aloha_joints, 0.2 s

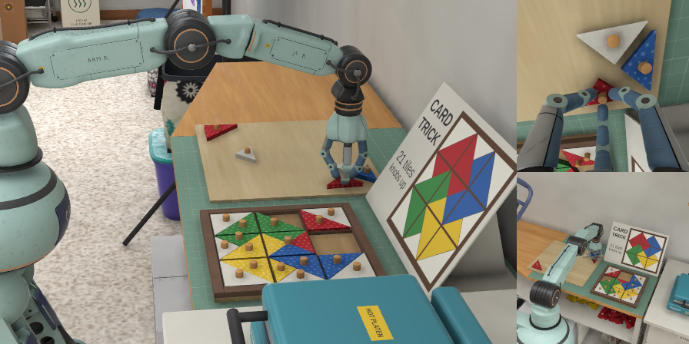R joints -2 69 33 0 72 42, 698 31 34, 0 0 -100, 77 -64 0, 22, tips 0 -19 147, 16 9 147, -16 9 147. Torso joints 307. Base. Camera 249 -1655 842, 14 90 -42, 99 -14 2
[-0.043, 1.209, 0.584, -0.005, 1.252, 0.735, 0.15, 0.000, -0.019, 0.147, 0.016, 0.009, 0.147, -0.016, 0.009, 0.147, 0.307, 0.000, 0.000, 0.000]

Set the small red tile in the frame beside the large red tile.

[-0.043, 1.205, 0.592, -0.005, 1.247, 0.734, 0.16, 0.000, -0.019, 0.146, 0.017, 0.010, 0.147, -0.017, 0.010, 0.147, 0.307, 0.000, 0.000, 0.000]
